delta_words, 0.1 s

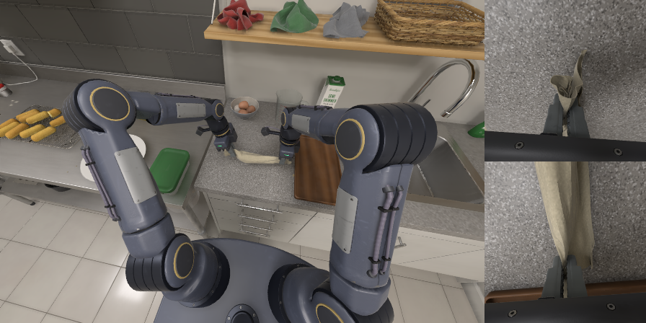R 165 586 433, 0 100 0, 19 0 98, 4. L -38 585 474, 30 95 -6, 19 0 98, 5. Base. Head 11 54. Camera 635, 0 81 59, 100 0 0

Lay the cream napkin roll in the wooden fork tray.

R right 1 up 17 open 1 L up 17 open 1 B500500500
